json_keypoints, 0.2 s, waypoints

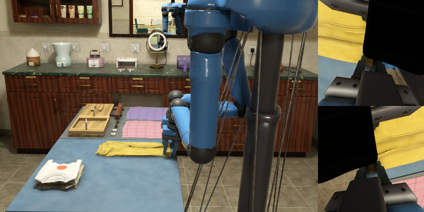R 297 -138 16, 11 11 -99, 93 33 14, 34. L 261 -38 16, 15 -2 -99, -93 -34 -14, 32. Base. Camera -102 1226 644, 30 -91 -30, -95 -32 2
{"right": {"points": [284.6, -150.9, 135.0, 272.4, -146.5, 12.8, 322.3, -128.7, 20.1]}, "left": {"points": [242.8, -35.4, 135.0, 237.2, -46.9, 12.9, 285.5, -29.5, 20.1]}, "base": [0.0, 0.0, 0.000]}

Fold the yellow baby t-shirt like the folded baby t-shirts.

{"right": {"points": [285.7, -150.2, 133.8, 276.4, -144.8, 11.9, 320.7, -129.0, 18.5]}, "left": {"points": [243.7, -35.6, 133.8, 240.1, -46.5, 12.0, 284.6, -30.4, 18.6]}}
